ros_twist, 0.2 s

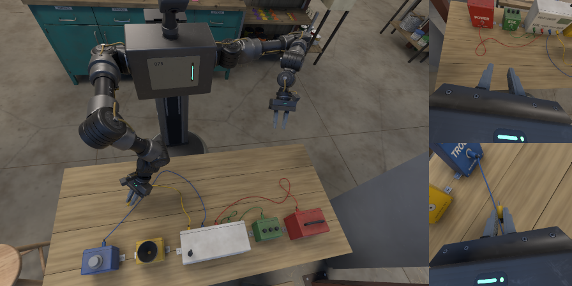R 549 -270 59, 41 -51 -76, -78 -63 0, 12. L 408 434 271, 68 -18 -71, -25 -97 0, 31. Camera 872 -90 1020, -48 23 -85, 25 96 12

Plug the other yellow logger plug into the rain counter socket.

right_twist: {linear: {x: 0.105, y: 0.134, z: 0.056}, angular: {x: 0.00, y: 0.00, z: 1.02}}
right_gripper: {position: 0.000}
left_twist: {linear: {x: 0.000, y: 0.000, z: 0.000}, angular: {x: 0.00, y: 0.00, z: 0.00}}
left_gripper: {position: 0.031}
